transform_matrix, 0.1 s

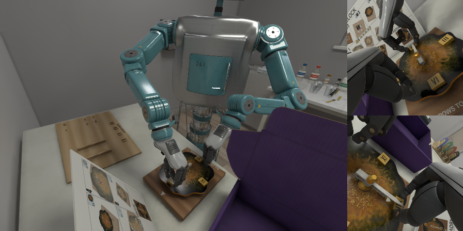R 615 -49 860, 7 -6 -100, 63 77 -1, 12, tips 13 27 124, 16 66 126, 6 43 70. L 522 55 876, 9 -5 -99, -88 47 -10, 0, tips 15 -40 124, 16 -56 125, 7 -44 74. Base. Camera 953 16 1288, -85 -18 -50, -24 97 5
right matrix: -0.771 0.633 0.067 0.615 0.630 0.774 -0.062 -0.049 -0.091 -0.005 -0.996 0.860; gripper: 0.012; thumb: 0.013 0.027 0.124; index: 0.016 0.066 0.126; middle: 0.006 0.043 0.070
left matrix: -0.468 -0.879 0.091 0.522 -0.883 0.466 -0.052 0.055 0.003 -0.104 -0.995 0.876; gripper: 0.000; thumb: 0.015 -0.040 0.124; index: 0.016 -0.056 0.125; middle: 0.007 -0.044 0.074
base: 0.000 0.000 0.000

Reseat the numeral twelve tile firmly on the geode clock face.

right matrix: -0.803 0.591 0.070 0.615 0.590 0.806 -0.043 -0.050 -0.082 0.007 -0.997 0.859; gripper: 0.018; thumb: 0.014 0.023 0.124; index: 0.016 0.070 0.125
left matrix: -0.354 -0.916 0.190 0.549 -0.935 0.346 -0.076 0.030 0.004 -0.205 -0.979 0.877; thumb: 0.015 -0.043 0.124; index: 0.017 -0.052 0.125
